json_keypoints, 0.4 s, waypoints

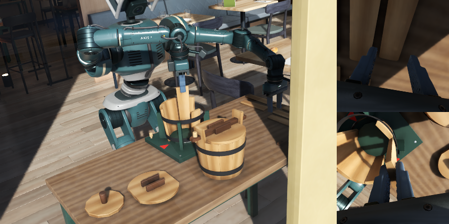R 461 -65 274, -8 4 -100, 86 -50 -9, 11. L 521 378 60, 0 0 -100, 1 -100 0, 48. Base. Camera 1504 -810 756, -77 49 -41, 58 81 -11
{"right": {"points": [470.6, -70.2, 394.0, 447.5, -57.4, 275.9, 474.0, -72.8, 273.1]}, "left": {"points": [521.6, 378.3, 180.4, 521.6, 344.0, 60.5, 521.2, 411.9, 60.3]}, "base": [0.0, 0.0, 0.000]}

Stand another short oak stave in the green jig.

{"right": {"points": [464.1, -65.9, 313.7, 445.6, -55.5, 195.2, 462.8, -65.5, 193.3]}, "left": {"points": [521.3, 378.4, 150.5, 521.4, 344.1, 30.6, 521.0, 412.0, 30.3]}, "base": [-0.1, 0.1, 0.000]}
